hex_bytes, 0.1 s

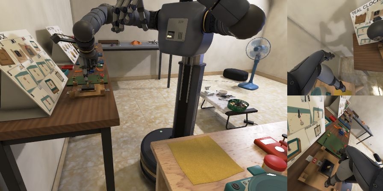R -255 228 734, 0 100 0, -26 0 97, 69, tips 15 -12 123, 15 101 125, 6 43 77, -10 40 66, -21 39 59. L -35 14 525, 0 100 0, 69 0 72, 96, tips 15 12 123, 21 -106 124, 4 -106 125, -13 -107 122, -28 -104 102. Base. Camera 1166, 1 40 92, 100 -2 0

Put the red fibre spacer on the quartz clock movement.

800800800800800800473800800800800800800800800800800800800800800800800800800800800800000800800800800800800800800800800800800800800800800800800
